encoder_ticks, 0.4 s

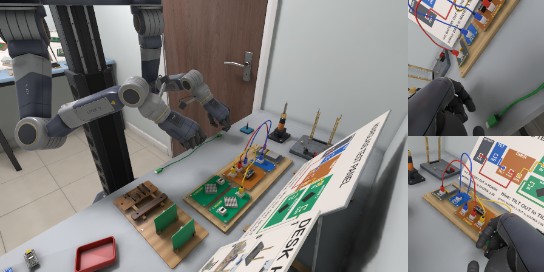R joints 22 36 -59 94 35 -68 32, 497 37 112, -13 37 -92, 94 34 0, 10, tips 18 29 106, 18 65 108, 7 43 74, -10 40 66, -22 39 59. L joints -9 -5 10 112 -16 -69 -6, 430 277 34, -1 34 -94, -100 -2 0, 12, tips 17 -27 106, 17 -66 107, 7 -43 74, -10 -40 66, -21 -39 59. Torso joints 604. Base. Camera 913 -362 491, -57 63 -53, 74 68 1
2299,2456,1379,3113,2443,1274,2411,10,18,29,106,18,65,108,7,43,74,-10,40,66,-22,39,59,1947,1992,2165,3322,1864,1261,1978,12,17,-27,106,17,-66,107,7,-43,74,-10,-40,66,-21,-39,59,604,0,0,2048

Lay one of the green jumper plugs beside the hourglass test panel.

2298,2457,1379,3113,2443,1275,2411,11,18,29,106,18,66,108,7,43,74,-10,40,66,-21,39,59,1950,1962,2170,3289,1891,1334,1958,5,17,-31,106,18,-63,107,6,-43,74,-10,-40,66,-21,-39,60,604,0,0,2048
